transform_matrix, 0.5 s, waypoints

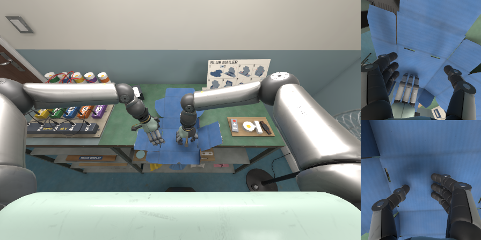R 450 -36 20, 0 0 -100, 1 100 0, 46, tips 0 -34 145, 23 30 146, 0 30 146, -23 30 146. L 463 125 72, -3 -29 -96, 98 18 -8, 100, tips 0 61 145, 23 -57 147, 0 -57 147, -23 -56 147. Base. Head 0 54. Camera 126 1 683, 58 0 -81, 0 -100 0
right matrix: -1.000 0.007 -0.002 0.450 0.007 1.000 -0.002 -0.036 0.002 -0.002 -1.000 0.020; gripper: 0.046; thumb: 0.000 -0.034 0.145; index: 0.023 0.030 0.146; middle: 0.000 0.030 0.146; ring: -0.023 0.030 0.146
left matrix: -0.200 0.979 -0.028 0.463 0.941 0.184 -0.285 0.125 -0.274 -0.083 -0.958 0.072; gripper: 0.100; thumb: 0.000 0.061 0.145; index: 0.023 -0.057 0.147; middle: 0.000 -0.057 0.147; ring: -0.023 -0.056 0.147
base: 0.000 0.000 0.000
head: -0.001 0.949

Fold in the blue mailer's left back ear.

right matrix: -1.000 0.007 -0.005 0.450 0.007 1.000 0.002 -0.036 0.005 0.002 -1.000 0.014; gripper: 0.047; thumb: 0.000 -0.031 0.145; index: 0.023 0.033 0.147; middle: 0.000 0.033 0.147; ring: -0.023 0.033 0.147
left matrix: -0.454 0.890 -0.040 0.490 0.768 0.368 -0.524 0.148 -0.452 -0.269 -0.851 0.093; gripper: 0.067; thumb: 0.000 0.047 0.144; index: 0.023 -0.035 0.147; middle: 0.000 -0.035 0.147; ring: -0.023 -0.035 0.147
